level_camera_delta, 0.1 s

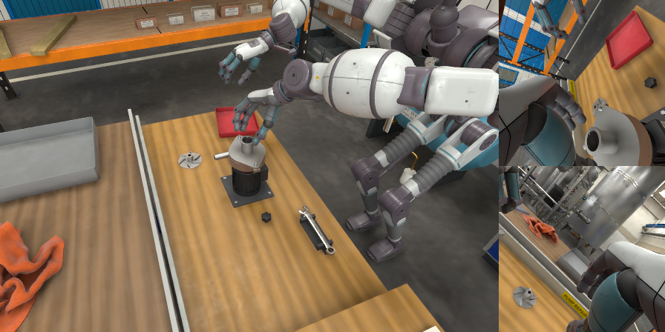R -47 569 1077, -45 89 -9, -75 -43 -51, 46, tips 21 25 153, 30 91 154, 5 91 155. L 9 585 778, -39 88 -27, 56 0 -83, 58, tips 21 -19 153, 30 -97 155, 6 -97 155. Base. Camera 1528, 1 68 73, 100 -2 0

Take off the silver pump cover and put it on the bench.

R500500500500500500501t500500500i500500500m500499500 L500505500500500500498t501499500i500501500m500501500 B500500500
